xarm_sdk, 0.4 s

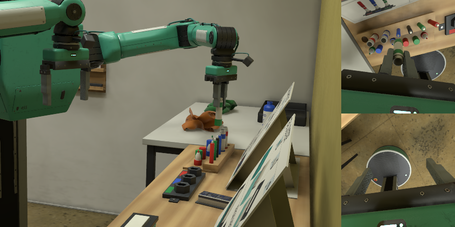R 459 -201 255, 0 0 -100, 0 -100 0, 110. L 579 346 196, -1 1 -100, -13 -99 -1, 20. Base. Camera 1360 -1026 453, -57 80 -19, 81 58 4
right.set_servo_cartesian([458.6, -200.7, 255.2, 179.9, 0.1, 0.0])
right.set_gripper_position(850)
left.set_servo_cartesian([578.6, 346.0, 196.2, -179.6, 0.5, -7.2])
left.set_gripper_position(151)
base.move(0.0, 0.0, 0.0)

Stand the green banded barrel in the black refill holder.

right.set_servo_cartesian([458.6, -201.0, 255.3, 180.0, 0.2, 0.0])
left.set_servo_cartesian([604.6, 251.2, 186.8, -179.4, 0.1, 3.0])
left.set_gripper_position(105)
